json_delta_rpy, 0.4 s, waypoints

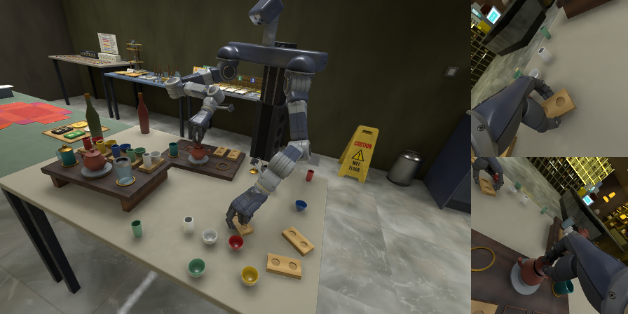R 442 -47 134, 21 -2 -98, 94 26 20, 3, tips 14 35 124, 24 51 126, 6 54 125, -10 41 57, -21 41 52. L 600 330 21, 2 -1 -100, -93 38 -2, 45, tips 15 -15 124, 24 -75 125, 7 -75 125, -10 -42 56, -22 -41 51. Base. Camera 1042 604 560, -70 -51 -49, -62 78 9

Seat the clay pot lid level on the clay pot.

{"right": {"position": {"x": -0.2, "y": -0.3, "z": 5.4}, "rotation": {"roll": 3.6, "pitch": 10.8, "yaw": 0.3}, "grip": 0.00, "thumb": {"thumb_x": 3.0, "thumb_y": 12.0, "thumb_z": -4.0}, "index": {"index_x": -2.1, "index_y": -7.2, "index_z": -2.8}, "middle": {"middle_x": -0.3, "middle_y": -4.7, "middle_z": -2.1}, "ring": {"ring_x": 0.1, "ring_y": 2.6, "ring_z": -1.6}, "little": {"little_x": 0.0, "little_y": 0.9, "little_z": -0.8}}, "left": {"position": {"x": 0.0, "y": 0.0, "z": -0.4}, "rotation": {"roll": 0.0, "pitch": 0.1, "yaw": 0.0}, "grip": 0.32, "thumb": {"thumb_x": 0.0, "thumb_y": -15.0, "thumb_z": -2.0}, "index": {"index_x": -0.4, "index_y": 7.3, "index_z": -1.0}, "middle": {"middle_x": -0.3, "middle_y": 7.4, "middle_z": -1.6}, "ring": {"ring_x": -0.1, "ring_y": -0.6, "ring_z": -0.5}, "little": {"little_x": 0.3, "little_y": 0.0, "little_z": -0.1}}, "base": {"forward": -0.3, "left": 0.1, "turn_left": 0.0}}
